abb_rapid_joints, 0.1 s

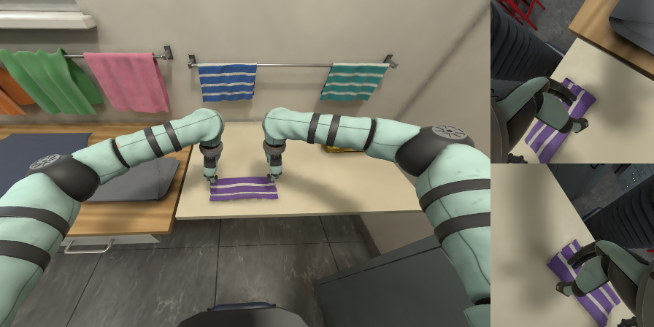R joints 95 46 -81 86 123 -98 -98, 578 -118 824, 55 8 -83, -82 -11 -56, 37, tips 13 15 104, 17 64 105, 3 65 106. L joints 87 37 -65 82 120 -114 -89, 578 81 825, 55 -8 -83, 82 -12 56, 37, tips 13 -15 104, 18 -64 105, 4 -64 105. Torso joints 159. Base. Head -3 34. Camera 206 -5 1269, 66 -4 -75, -5 -100 1
T_ROB_R: MoveAbsJ [95.3,45.7,-81.1,85.8,123.4,-97.9,-98.2], vmax, fine, tool0;
T_ROB_R: g_MoveTo 37.2;
T_ROB_R: Set_thumb [12.7,14.6,104.4];
T_ROB_R: Set_index [17.4,64.2,105.4];
T_ROB_R: Set_middle [3.4,64.5,105.6];
T_ROB_L: MoveAbsJ [86.9,36.7,-65.2,81.9,119.6,-114.2,-88.5], vmax, fine, tool0;
T_ROB_L: g_MoveTo 36.9;
T_ROB_L: Set_thumb [12.7,-14.8,104.3];
T_ROB_L: Set_index [17.6,-64.5,105.0];
T_ROB_L: Set_middle [3.7,-64.2,105.5];
Set_torso [159.5];
Set_base [0.0,0.0,0.0];
Set_head [-2.9,34.4];

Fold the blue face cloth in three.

T_ROB_R: MoveAbsJ [95.2,47.5,-80.6,90.1,118.8,-95.5,-96.1], vmax, fine, tool0;
T_ROB_R: g_MoveTo 37.3;
T_ROB_R: Set_thumb [12.2,14.5,104.4];
T_ROB_R: Set_index [17.4,64.4,105.4];
T_ROB_L: MoveAbsJ [86.2,38.4,-64.5,86.4,115.5,-112.2,-87.2], vmax, fine, tool0;
T_ROB_L: g_MoveTo 37.1;
T_ROB_L: Set_thumb [12.6,-14.3,105.1];
T_ROB_L: Set_index [17.4,-64.8,104.7];
T_ROB_L: Set_middle [3.8,-64.2,105.4];
